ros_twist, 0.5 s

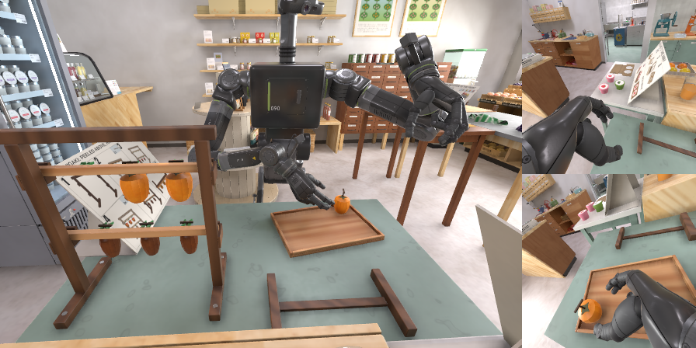R 361 137 89, -29 78 -55, 95 17 -26, 64, tips 15 7 124, 24 86 125, 6 86 125, -10 40 67, -22 39 60. L 521 304 342, 36 -35 -86, -71 -71 0, 51, tips 15 -14 125, 24 -80 125, 6 -80 126, -10 -40 66, -21 -39 59. Base. Camera 1063 -20 491, -90 -7 -43, -8 100 -1

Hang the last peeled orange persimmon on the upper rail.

right_twist: {linear: {x: -0.017, y: 0.047, z: -0.030}, angular: {x: 0.01, y: -0.01, z: -0.02}}
right_gripper: {position: 0.065}
right_thumb: {thumb_x: 0.000, thumb_y: 0.000, thumb_z: 0.000}
right_index: {index_x: 0.000, index_y: 0.000, index_z: 0.000}
right_middle: {middle_x: 0.000, middle_y: 0.000, middle_z: 0.000}
right_ring: {ring_x: 0.000, ring_y: 0.000, ring_z: 0.000}
right_little: {little_x: 0.000, little_y: 0.000, little_z: 0.000}
left_twist: {linear: {x: 0.000, y: 0.000, z: 0.000}, angular: {x: 0.00, y: 0.00, z: 0.00}}
left_gripper: {position: 0.051}
left_thumb: {thumb_x: 0.000, thumb_y: 0.000, thumb_z: 0.000}
left_index: {index_x: 0.000, index_y: 0.000, index_z: 0.000}
left_middle: {middle_x: 0.000, middle_y: 0.000, middle_z: 0.000}
left_ring: {ring_x: 0.000, ring_y: 0.000, ring_z: 0.000}
left_little: {little_x: 0.000, little_y: 0.000, little_z: 0.000}
cmd_vel: {linear: {x: 0.000, y: 0.000}, angular: {z: 0.000}}
